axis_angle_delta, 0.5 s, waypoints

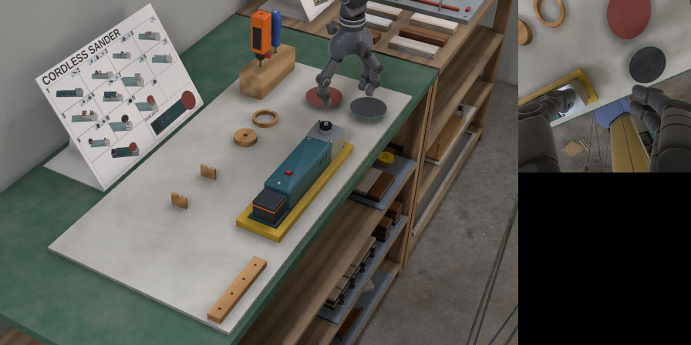R 531 -400 140, -1 2 -100, -76 -65 -1, 93, tips 0 -60 177, 15 56 177, -15 56 177. Base. Camera 438 1167 1158, 15 -76 -63, -98 -19 0

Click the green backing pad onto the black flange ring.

position: -4.7 -9.7 -3.4; rotation: 0.38 0.92 -0.09 0.6; gripper: 10.2; thumb: 0.0 -0.3 -0.1; index: 0.0 0.7 0.1; middle: 0.0 0.6 0.1
base: 0.0 0.0 0.0
